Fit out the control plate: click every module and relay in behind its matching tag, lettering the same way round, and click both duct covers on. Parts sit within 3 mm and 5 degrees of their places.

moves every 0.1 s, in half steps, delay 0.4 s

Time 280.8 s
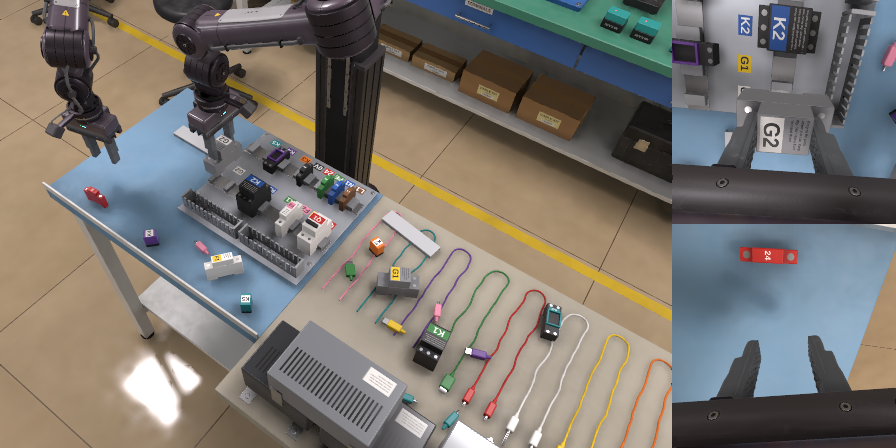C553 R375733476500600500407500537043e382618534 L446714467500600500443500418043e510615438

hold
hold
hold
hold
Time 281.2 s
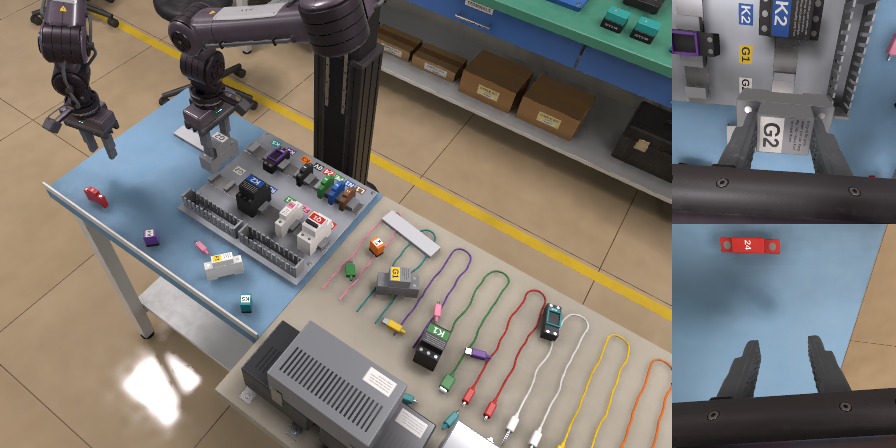C553 R375733478500600500408500538043e380618538 L445715467500600500443500418043e506615440

hold
hold
L504498501
L497504506
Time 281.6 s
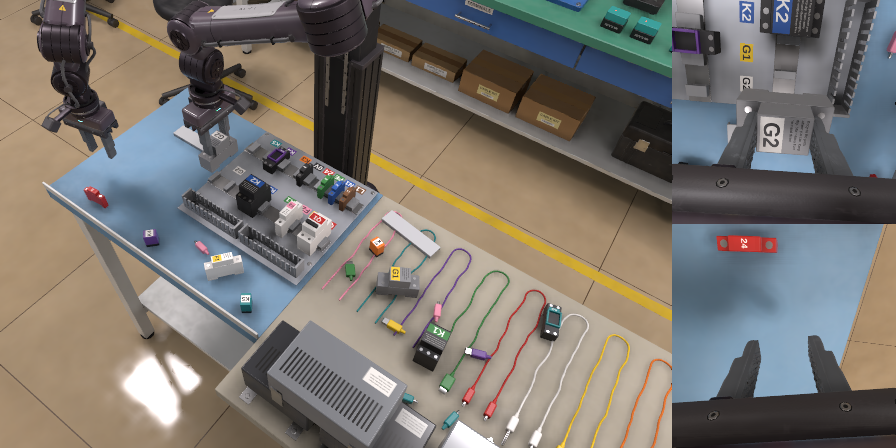C553 R374733479500600500408500538043e380618539 L444714469500600500443500418043e506615441

L492510511
L495518507
L500526502
L504540501
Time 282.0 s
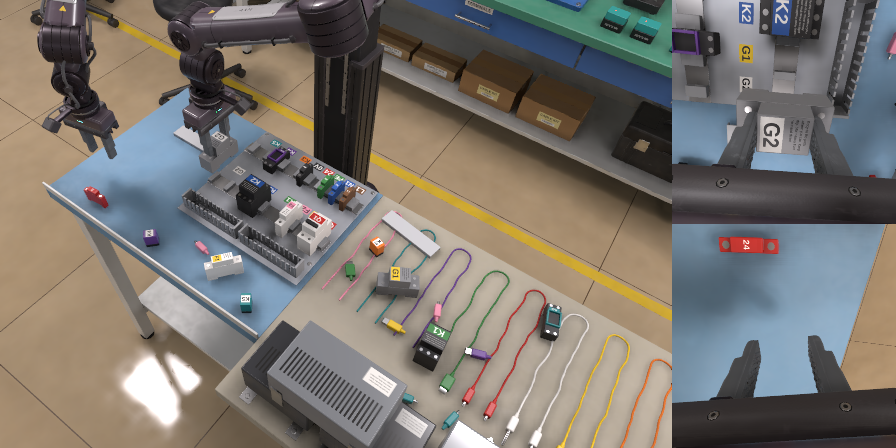C553 R374733478500600500408500538043e380618539 L444714468500600500443500418043e506615441

L504554501
L504556501
L502550500
L504540501
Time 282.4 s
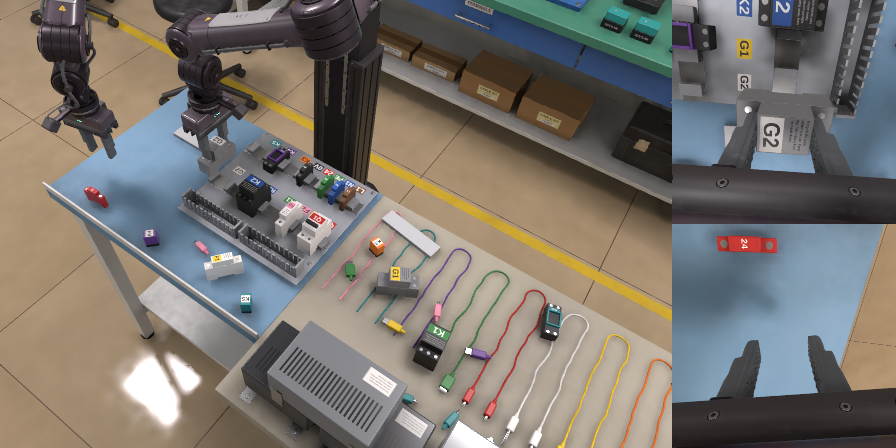C553 R374733479500600500408500538043e380618539 L443720469500600500443500418043e503618442

L502528500
L502520500
L504518501
L504518501
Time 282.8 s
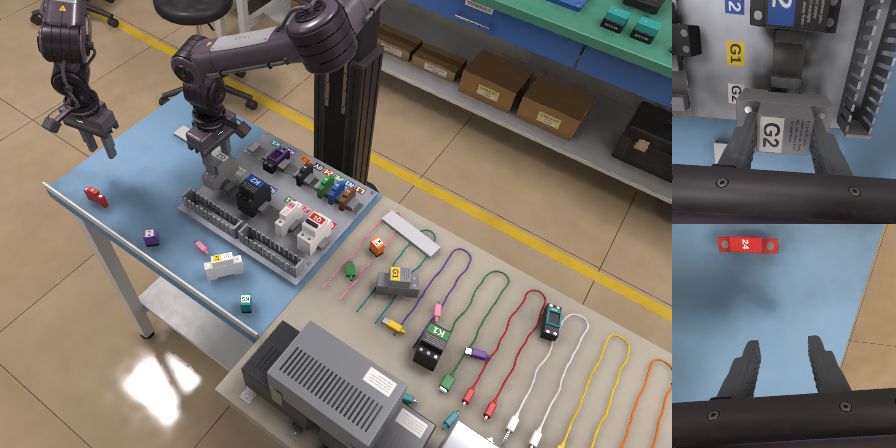C553 R374733479500600500408500538043e380618539 L443732469500600500443500418043e502625444

L504518499e489508508
L504518501
L504526501
L504530499
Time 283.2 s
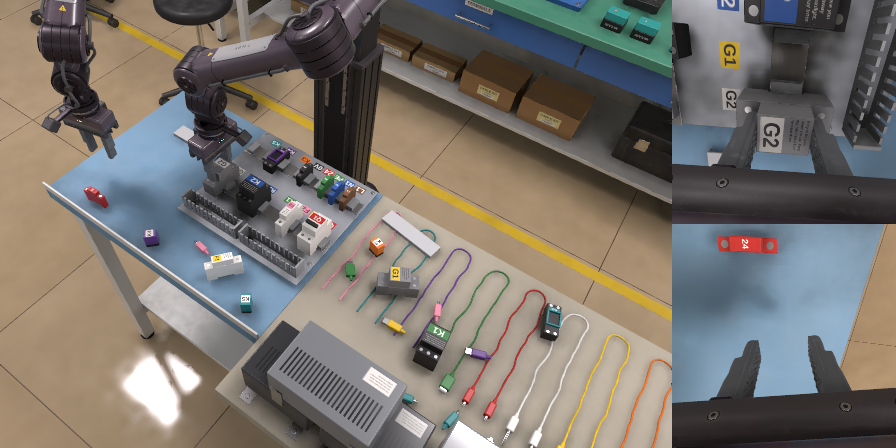C553 R374733479500600500408500538043e380618539 L443737470500600500442500418043e501629445

L504532499
hold
hold
L506520499
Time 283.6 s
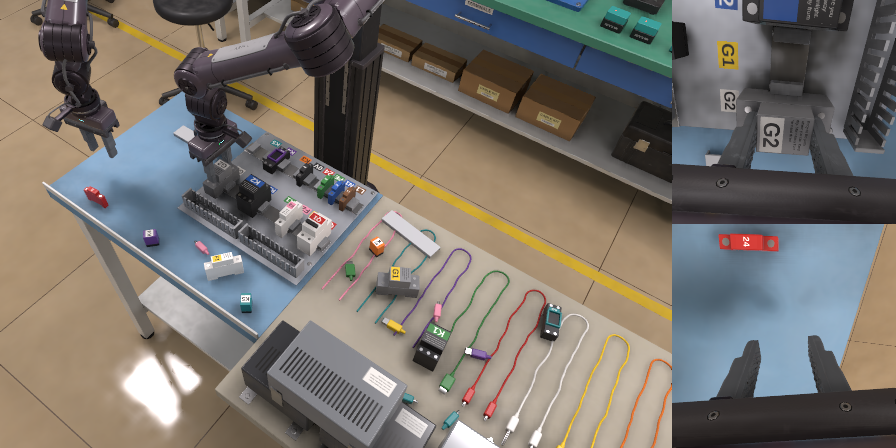C553 R374732479500600500408500538043e380618538 L442738470500600500443500418043e500629446

L506510499
L506502499
L504496499
hold
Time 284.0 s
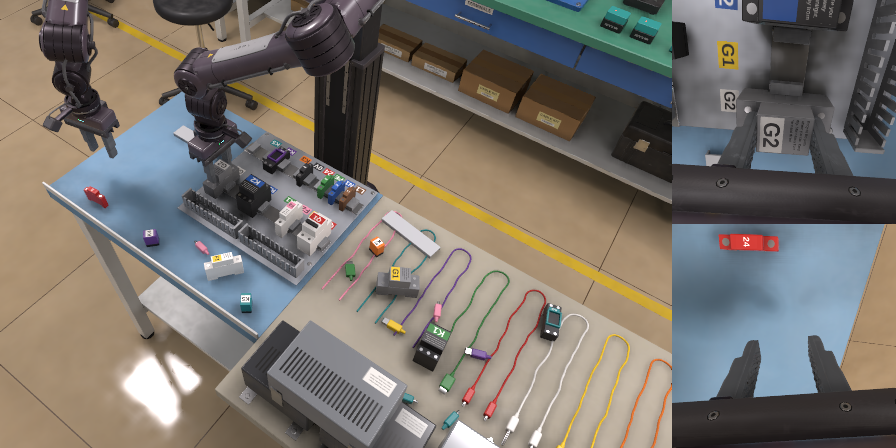C553 R374733479500600500408500538043e380618538 L442738470500600500443500418043e500629446

hold
hold
hold
L504494499
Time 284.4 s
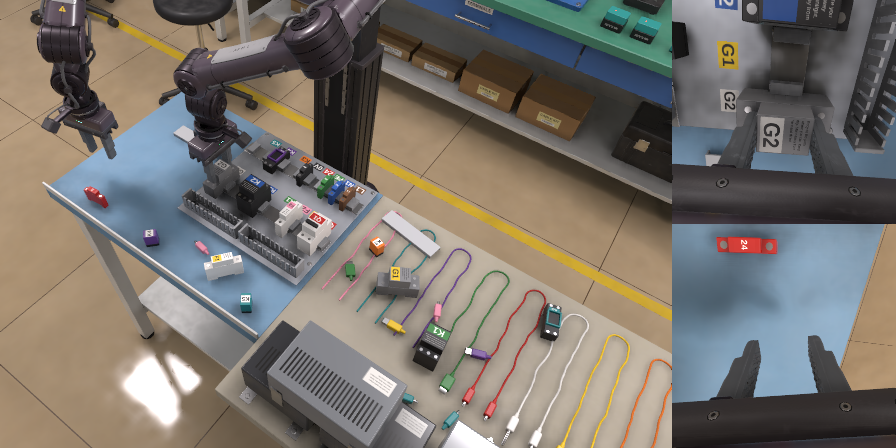C553 R374733479500600500408500538043e380618538 L442738470500600500443500418043e501629445

hold
hold
L504494499500500500514
hold
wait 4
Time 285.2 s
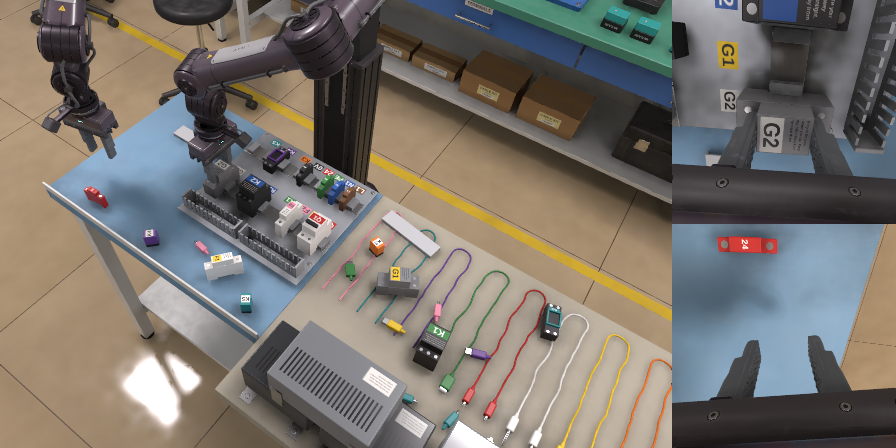C553 R374733479500600500408500538043e380618539 L442738470500600500443500418043e501629445

R504498499 L502492502
R511498494 L504480503
R524496488 L509462495500502500535
R536494479 L518446487
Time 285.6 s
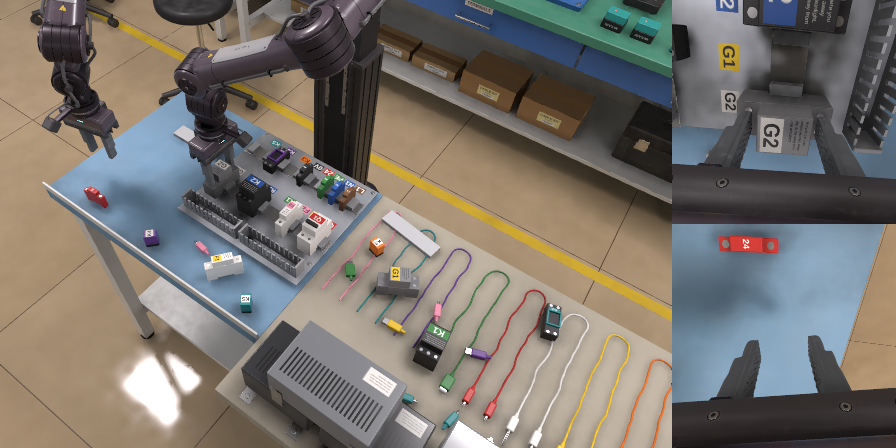C553 R374733478500600500408500538043e380618539 L443738469500600500443500418057e501629445

R548494469 L537444474e534460475
R559494463 L562456455500502500500e558458467
R559494461 L576472442
R552494466 L584488435500504500500
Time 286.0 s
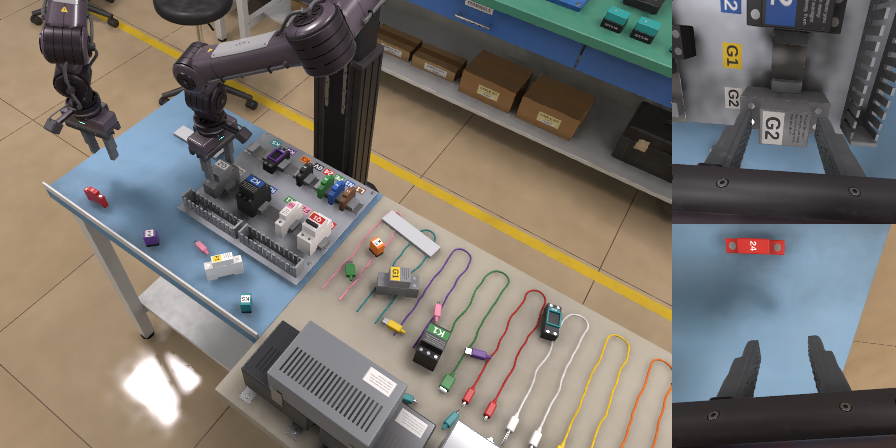C553 R376733477500600500408500538043e381618537 L443733469500600500442500418057e502626444

R538494476 L586496435500504500500
R524498488 L583500437500504500500
R513498494 L583502437500504500500e581484489
R506498499 L581500436500504500500
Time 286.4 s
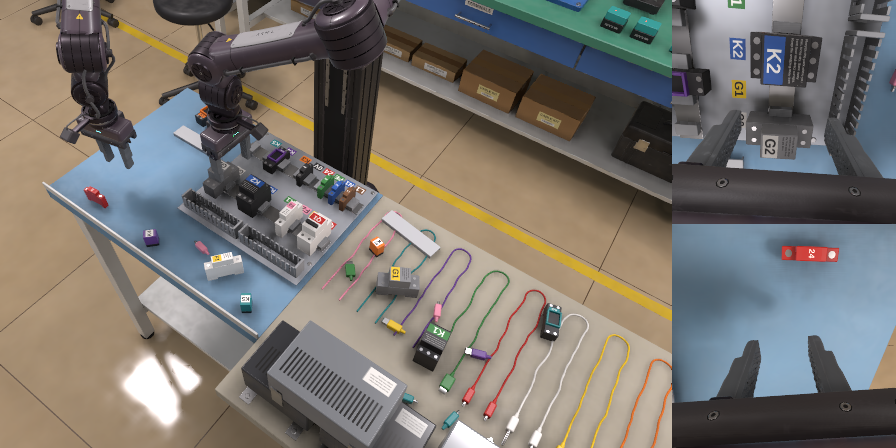C553 R387732469500600500408500538043e385619531 L455724460500600500441500419083e515618437

L581500436
L583502437500502498500
L583502437500504500500e576508508
L582500434498504500500
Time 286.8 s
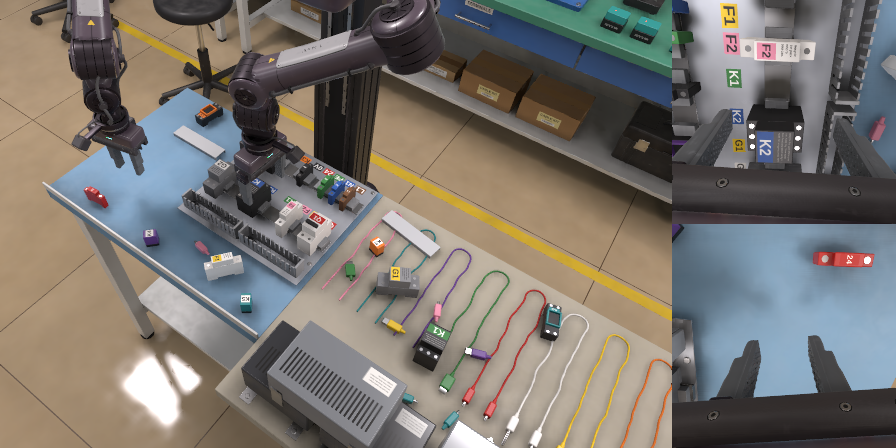C553 R393731465500600500408500538043e387619527 L474724445500600500438500421092e536615433

L584500435498504500500
L581500436
Re505502495 L581502438500504500500e552512519
L581500436
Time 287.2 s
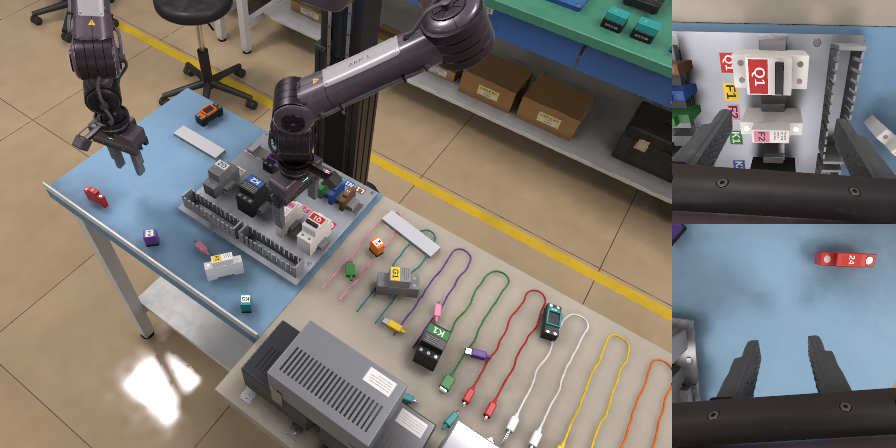C553 R393731465500600500408500538043e387619527 L492724430500600501436500423092e554614434

L583500437498502498500
L581500436498504500500
L574502441
L565506452500502500500
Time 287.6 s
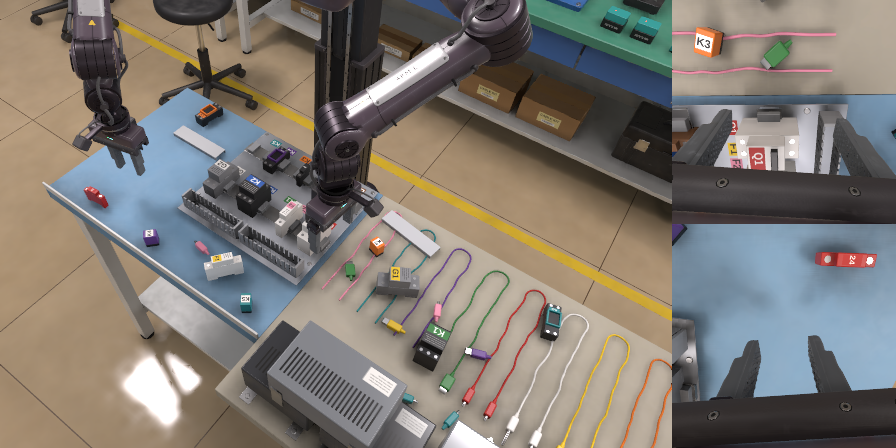C553 R394731465500600500408500538043e387619527 L510725415499600500434500425092e569615438

L546510465
L525516482498502500500
L509516493
hold
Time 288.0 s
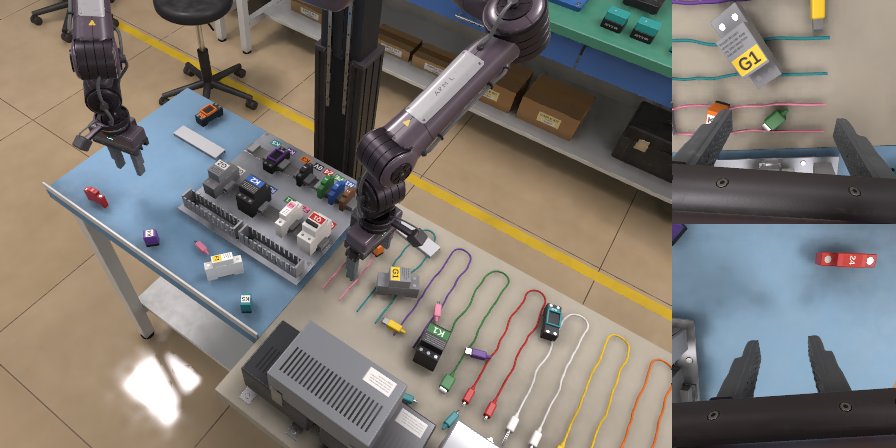C553 R394731465500600500408500538043e388619527 L528725401499600500433500426092e576615442

hold
hold
hold
hold
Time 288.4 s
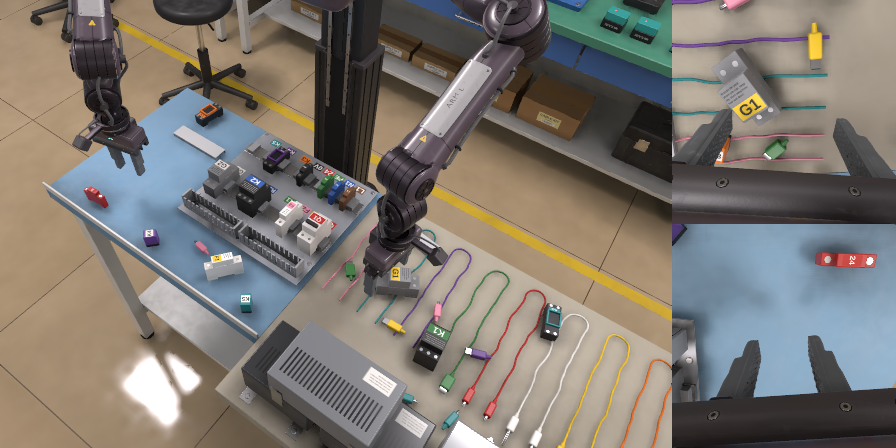C553 R394731465500600500408500538043e387619527 L535729395499600500431500427092e576617442

hold
R497500506 L497498506
L495496505
R497500506
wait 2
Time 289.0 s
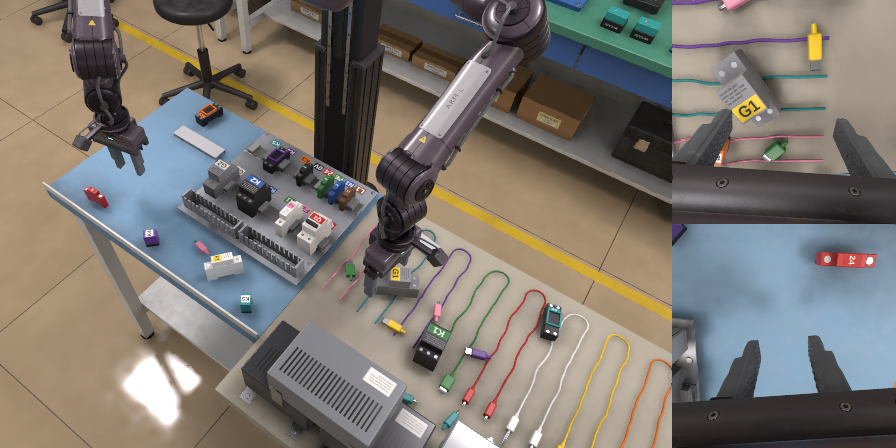C553 R394731465500600500408500538043e387619527 L535729395500600500431500427092e576617442

hold
B502502504
B507510515
B513522531
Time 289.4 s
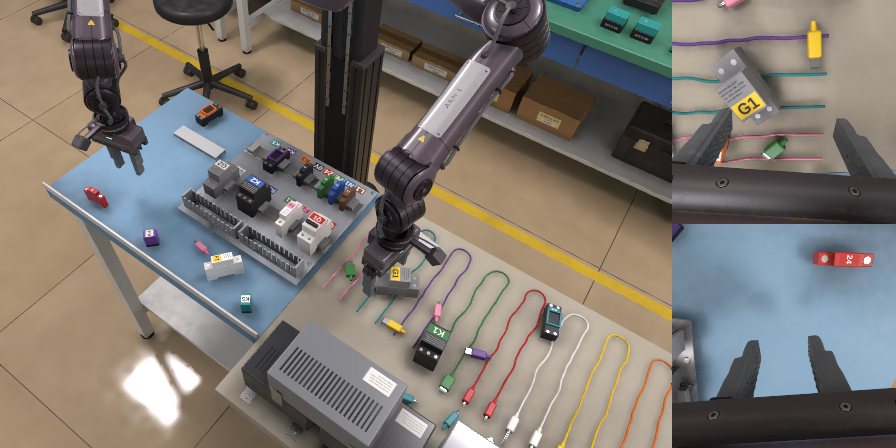C553 R393731465500600500408500538043e387619527 L535729395500600500432500427092e576617442

B519532546
B524540558
B527546565
L504500503 B528548567
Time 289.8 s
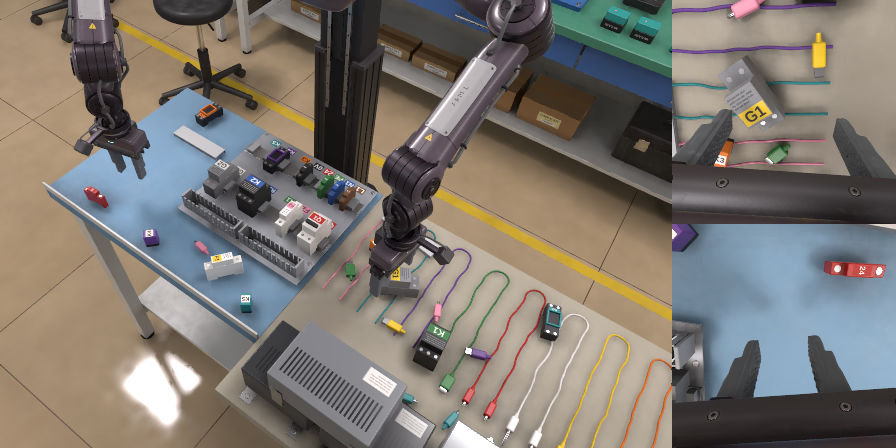C553 R396731460500600499406501535043e388619523 L540728394500600499434499425092e579617441

L501496506500500500500 B526546565
B523541559
B520534550
B515525537
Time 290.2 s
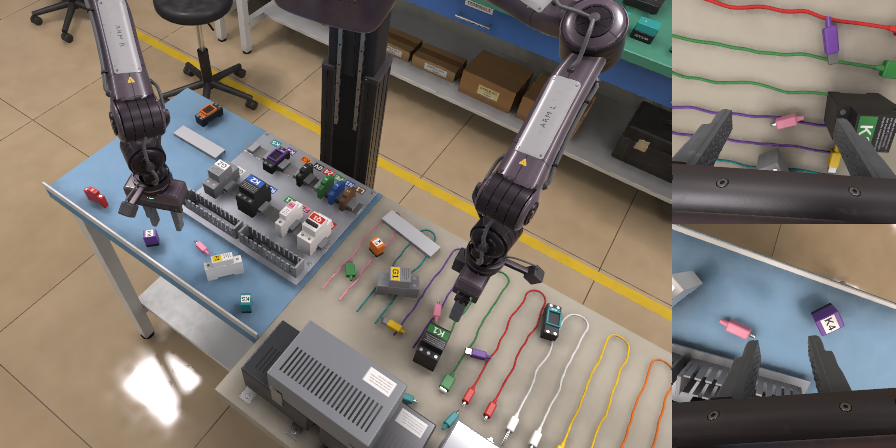C553 R426732421500600500402500517043e405620486 L579729383500600500449500414092e605617438

B509514521
hold
hold
hold
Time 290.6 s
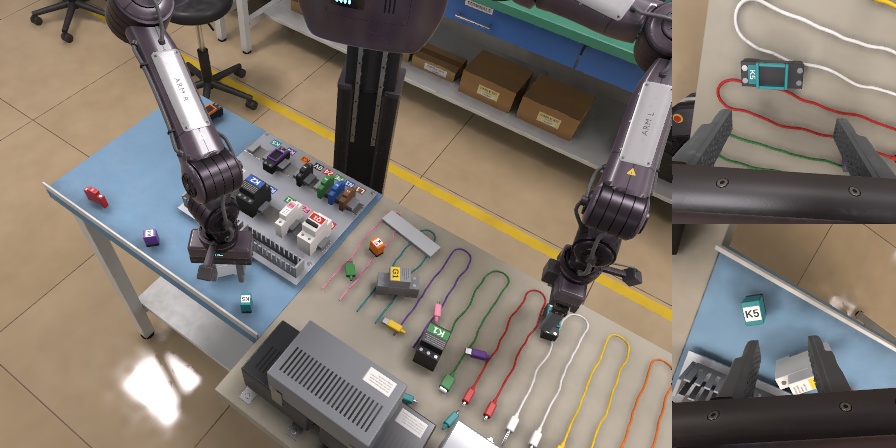C553 R460731392500600500400500500043e428619450 L618729381499600500464500407092e635617440

hold
hold
hold
hold
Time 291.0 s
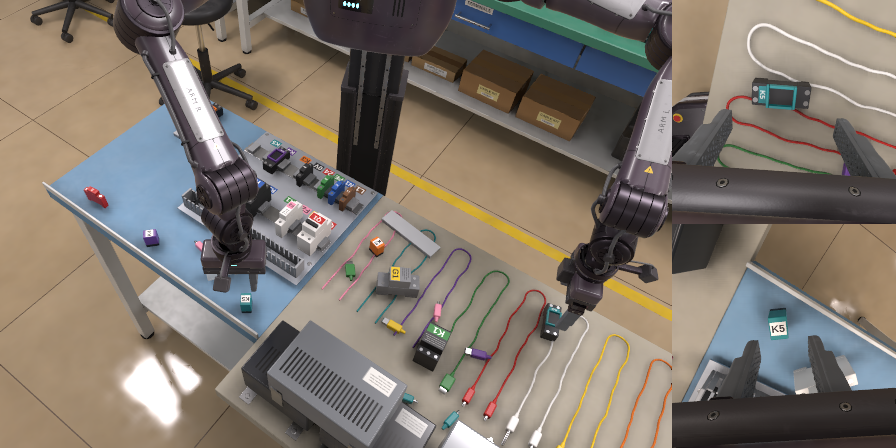C553 R463731389500600500400500498043e433619444 L621728382500600500466500406092e641617441

hold
hold
hold
R504512503500498500500 L501514506
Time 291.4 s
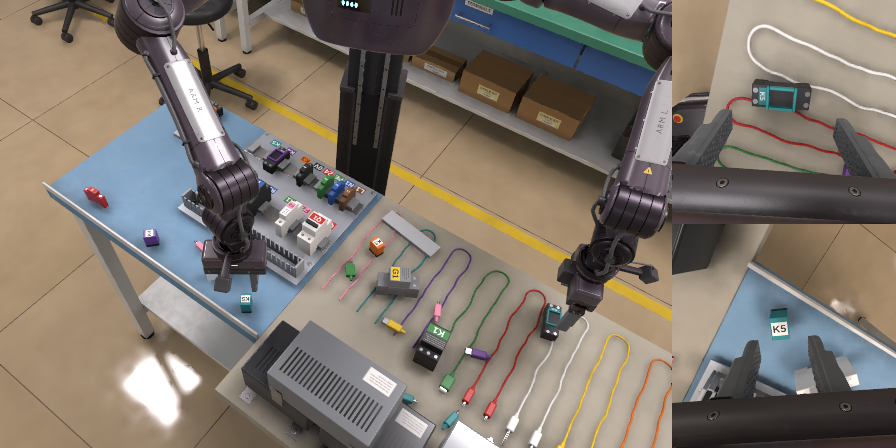C553 R464731389500600500400500498043e434619443 L622729381500600500466500406092e640617441

R508528501 L503534507
R506546503 L503554507
R502556502 L499564504
R497552504 L497560504
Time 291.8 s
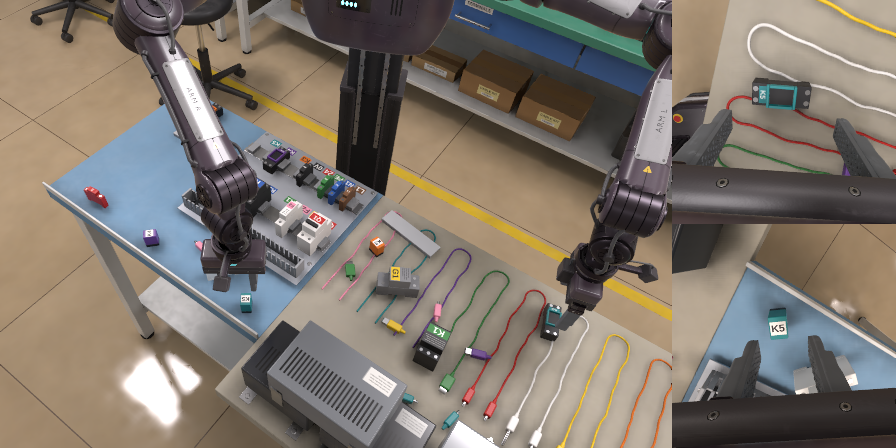C553 R463731389500600500400500498043e433619444 L621729381500600500466500406092e641617441

R497540504 L498546502
R497524504 L500528502
R500512502 L499514504
R500504502
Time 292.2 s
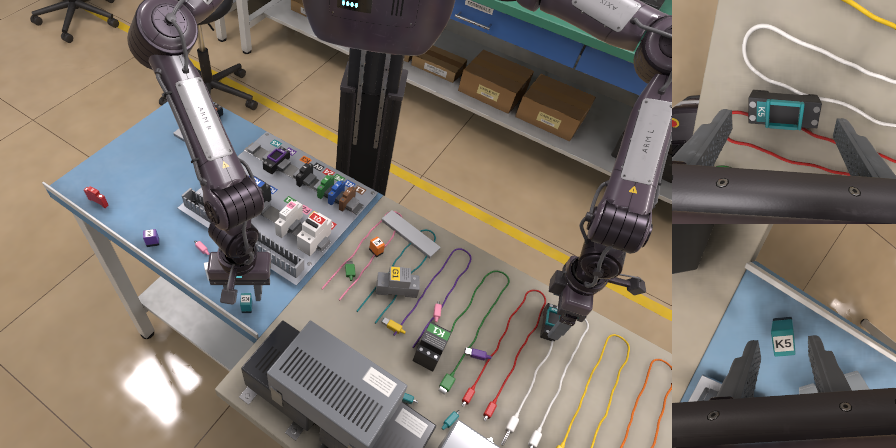C553 R465742389500600500400500497043e438626442 L622742382500600500466500406092e638621437

hold
hold
R497498504498500500460 L500498502500500500460
R497498504498500500460 L500498502500500500460
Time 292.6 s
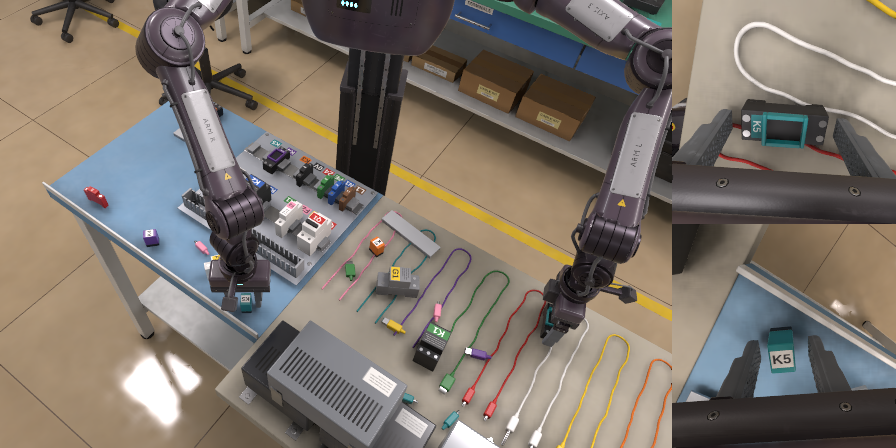C553 R465747389500600500400500497043e440630442 L622748382500600500466500406092e635626435

R500498502500500500460 L498498502498500498460
R500498502500500500460
L500496502500500500460
L499496504500500500490
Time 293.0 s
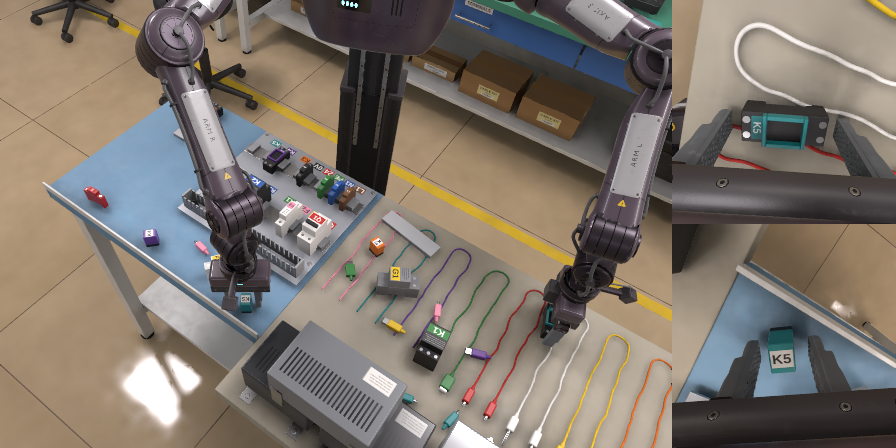C553 R465748389500600499400500497043e440630442 L622748382500600500466500406092e635626435

R499492504 L497490504500500500490
R499480504 L498476502500500500490
R497460504 L500456502
R495438507 L499436504
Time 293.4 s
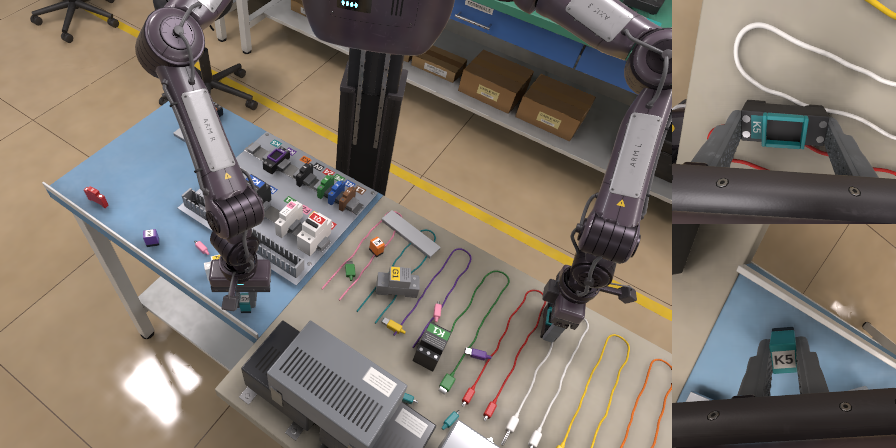C553 R465747389500600499400500497020e440630442 L622748382500600500466500406071e635626435

R492424523500504498500 L484424514e519466517
R483420544500508498500 L461422528e521468522
R473432568502514500500 L438436543e516478517
R465452588502518500500 L420460556e507486507
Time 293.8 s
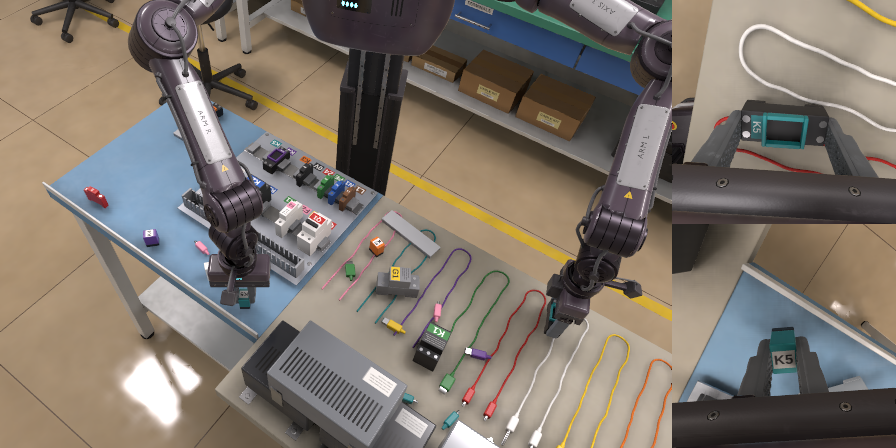C553 R465741389500600499400500497020e437627442 L622742382500600500466500406070e637623437

R462472595500520500500 L413480561e498498498
R462488599500520500500 L411494560500502500500e493506491
R461500601502520500500 L411498562e487506482
R461504603502520498500 L410500564502502502500e482504475
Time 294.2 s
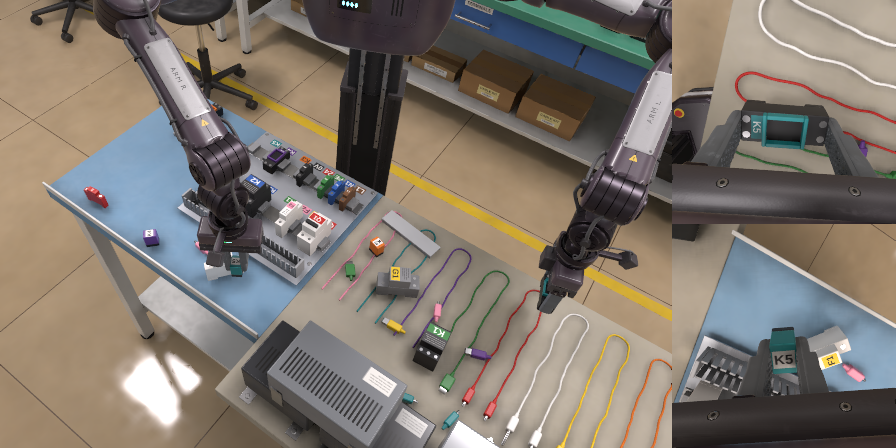C553 R461726400500600499400500505020e425616449 L612727389500600499466500406070e642616443

R463506601500520498500 L413498563e477506470
R463506601500522500500e455516592 L413498563500502500500e470510463
R464506594500520500500 L412498565e457510454
R468510582500516500500 L412498565500502500500e451514452
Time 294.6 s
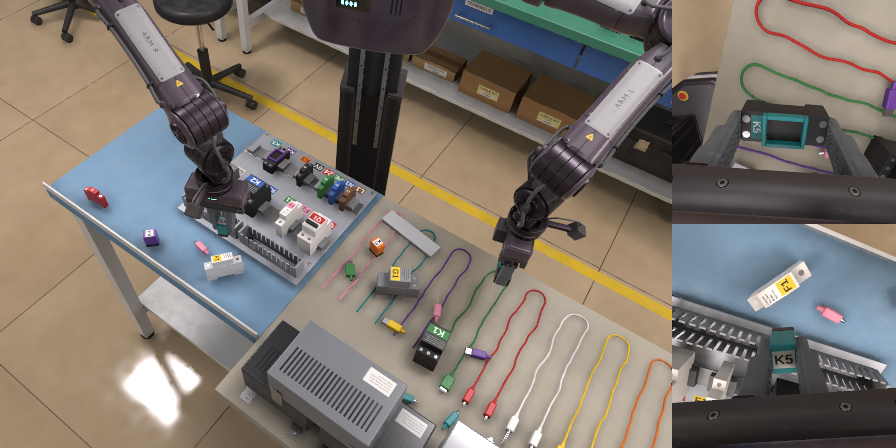C553 R452724422500600500402500521020e410614465 L592725402501600499465500406070e642616442

R479516557500512500500e487516557 L414500565e442514448
R489522529e498520524 L416500565
R496518510e500510502 L417500563500502500500
Re501502494 L416500565
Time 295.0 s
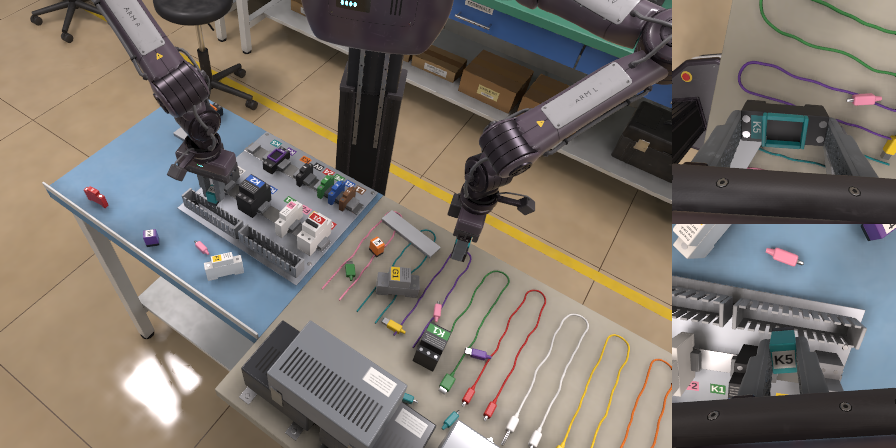C553 R444725443500600499407501536020e399616486 L573725416501600499464500407070e635618435

R502500500 L416498567502502502500
L416498567
L418498568500502500500
L418498570e382526479
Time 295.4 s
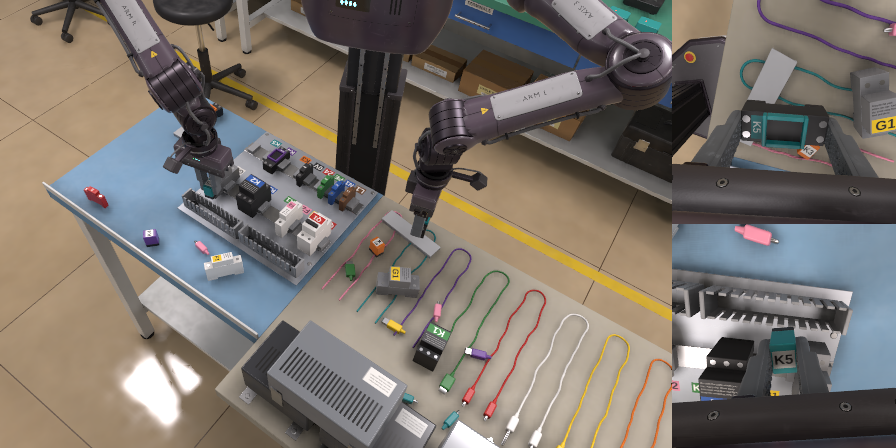C553 R441729449500600499408501539020e397619494 L553726431501600499463500407070e621622423

R502498502 L416498569e371506485
L418500570500502500500e363488494
L425502565e375488506
L436504556e402504516
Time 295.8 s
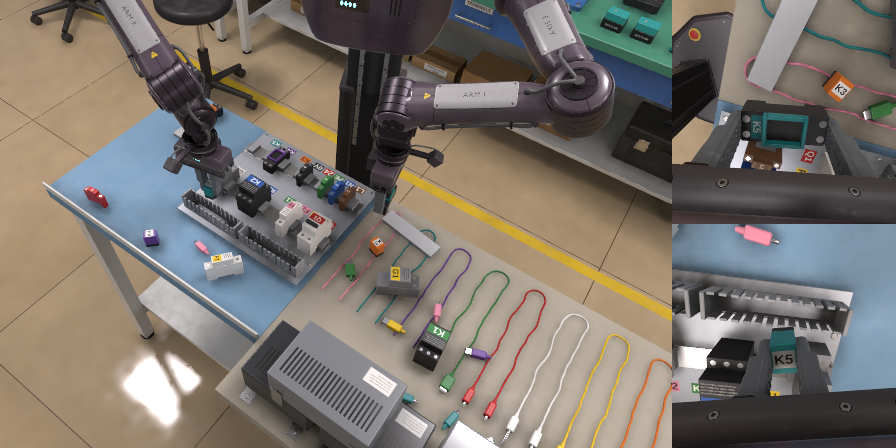C553 R441729449500600499408501539020e397619494 L534725445500600500461500408070e598629415

L455510541
L476516524
L492516511500502502500
L499508504
